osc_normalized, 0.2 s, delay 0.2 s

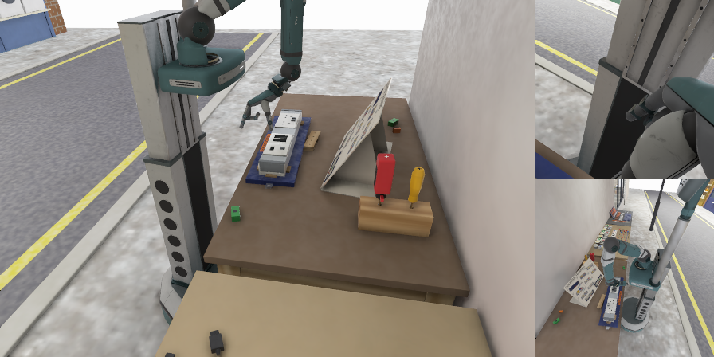R 204 89 132, 5 -41 -91, -96 -26 6, 66, tips 15 -8 124, 16 101 125, 6 44 74. Base. Camera 682 -1040 688, -30 78 -54, 94 34 -3

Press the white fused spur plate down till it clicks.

[0.058, -0.052, -0.022, 0.083, 0.003, -0.054, -0.37, 0.000, 0.000, 0.000, 0.000, 0.000, 0.000, 0.000, 0.000, 0.000, 0.000, 0.000, 0.000]
